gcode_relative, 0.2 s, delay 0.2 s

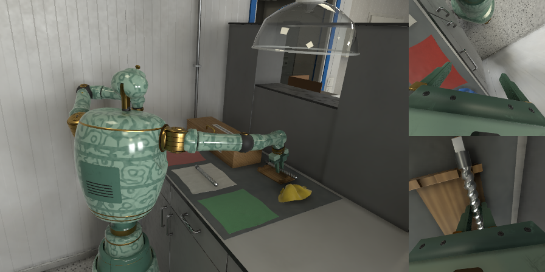R 517 -696 930, 21 -17 -96, 74 -62 27, 22. L 394 122 1070, 0 0 -100, 0 100 0, 110. Base. Camera -1015 -658 1644, 91 24 -34, 28 -96 5

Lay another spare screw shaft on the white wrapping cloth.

T1 G91 G1 X0.3 Y0.4 Z9.5 A-0.4 B-0.1 C-0.5 S12.2
